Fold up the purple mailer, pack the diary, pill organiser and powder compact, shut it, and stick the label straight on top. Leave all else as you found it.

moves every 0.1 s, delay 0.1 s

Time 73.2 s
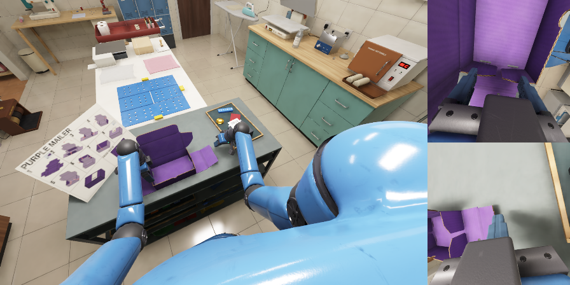C553 R502691389447582522582542539000e541648297 L418687340504600503543500410079e435643263

hold
R499501501
hold
R499501501
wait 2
R500521501 L501510498500500500493
R499539501 L501511498
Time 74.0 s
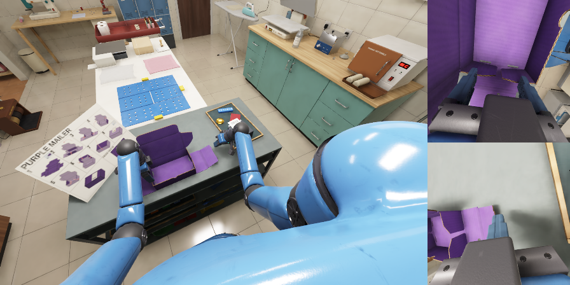C553 R502692389447582522582542540000e541648297 L418687340504600503543500410079e435643263

R494528498
R488507495
R483492492500500500500
R480482491500500500540
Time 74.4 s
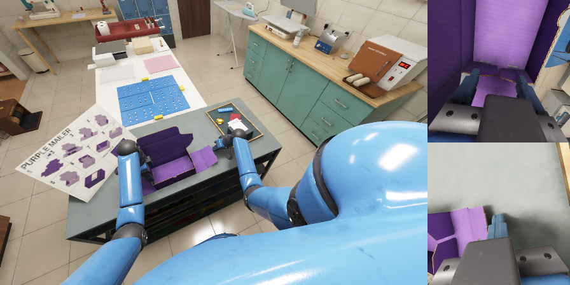C553 R499701387447582522582542540000e540649295 L418687340504600503543501410072e435643262

R481476492500499500540
R483475493500499500540 L502510498499500499500
R483476493500500501540
R482478492501501501540
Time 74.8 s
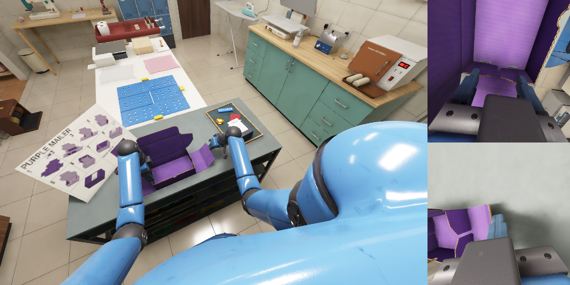C553 R490689383447582522582542540009e538650293 L418687340504600503543501410072e435643263

R478483491502501501540
R474488489502501501532
R471490488
R471492487501500501500
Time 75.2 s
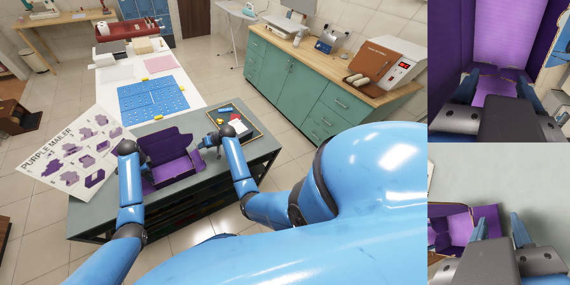C553 R480682378447581526582542540055e536651289 L418687340504600502543500410072e435643263

R471496487501500501500
R471500487501501501500
R472506487502501501500
R474513488503501500500
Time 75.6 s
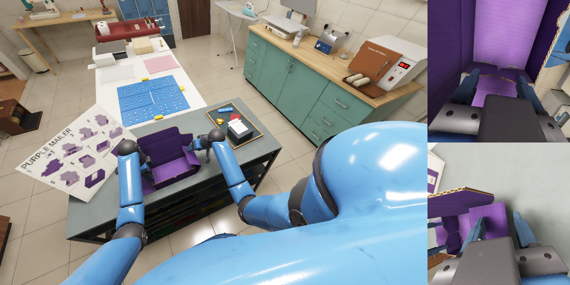C553 R469681373446579528582542540055e534651285 L418687340504600503543500410072e435643263

R480519491505501496500
R487522495508501492493
R495522498510501489500
R500520501510501487481
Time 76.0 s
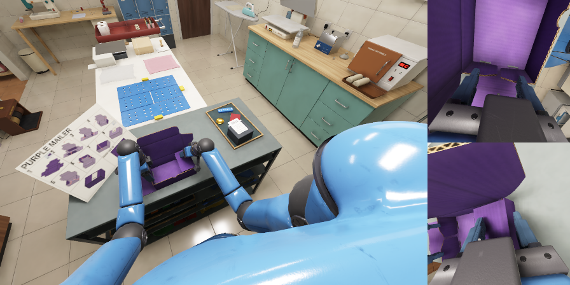C553 R461690369455580539586528542055e533652281 L418687340504600503543500410072e435643263

R504517505510501486500
R506515508509500486475
R506514508507500488500
R504513507505500491480
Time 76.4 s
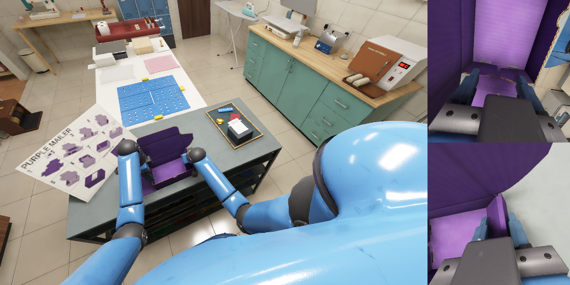C553 R463697371471582550590505544031e531652281 L418687340504600503543500410072e435643263

R504510505504500492500
R507508505503501492500
R505509504501501493500 L500510498
R502508503
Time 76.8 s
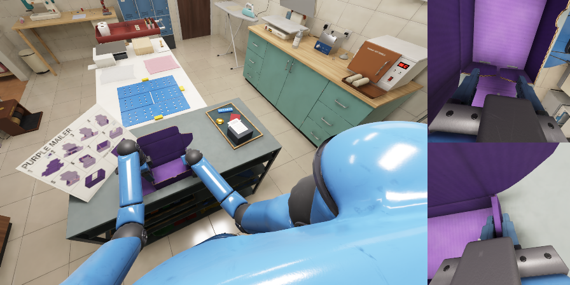C553 R464697372476581553590498544015e530652282 L418687341504600502543500410072e435643264

hold
R501508502
R501513502
R501520502
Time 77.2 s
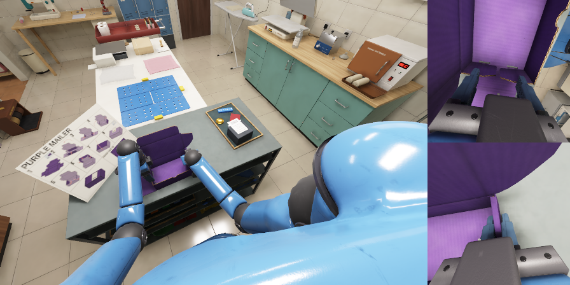C553 R464697372477581554590496544015e530652282 L418687340505600503543500410072e435643263

R501525502
R501526502
R501521501
R501520501
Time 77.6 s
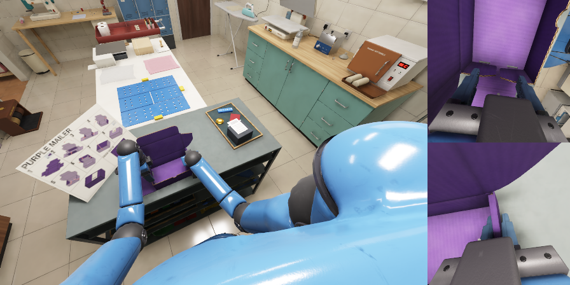C553 R464700373477582553590496544015e529652283 L418687341504600503543501410072e434643264

hold
R501519502
hold
hold
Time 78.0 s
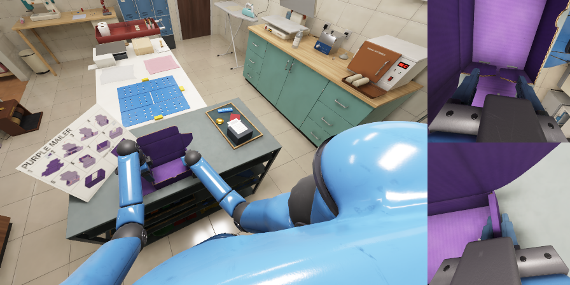C553 R464700373478582552590496544014e529651283 L418687341504600503543500410072e434643264

R500515502 L500494500
R500511502 L499481497500497500500
R500508501 L492481488505484498500
R499504501 L484492476508471495500
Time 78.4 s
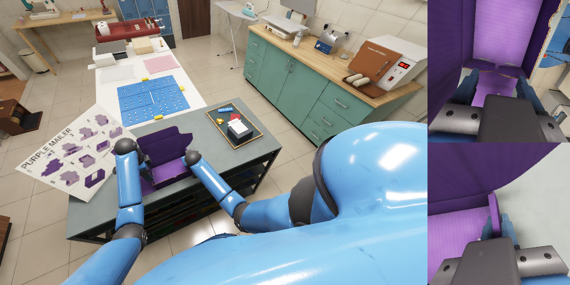C553 R464700372478582552590496544014e530652281 L417681337505600506553502415072e435644259

L475499476509465493500
L468501483509464492460
L464502490508464490460
L463503494508465488460
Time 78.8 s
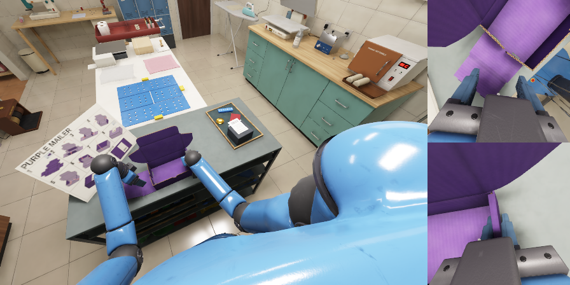C553 R464700372478583552590496544014e530652282 L403681328510596526592500462061e433649247

L463504496508466487460
L463506497507466486460
L463508498507467484460
L465513500507468483500
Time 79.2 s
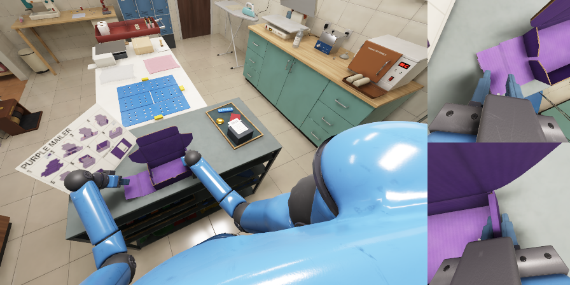C553 R464700372478583552589496544014e530651281 L386684327514589543597479511010e428650242

L470520504507468482500
L476524506506471482500
L486516504503482488500
L495505502501494496500
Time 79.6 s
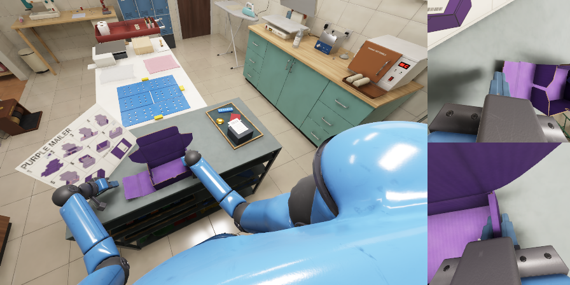C553 R464700372478583552589496545014e530651281 L378691328516582554581457540000e425649241

hold
hold
L500522501
L499540502
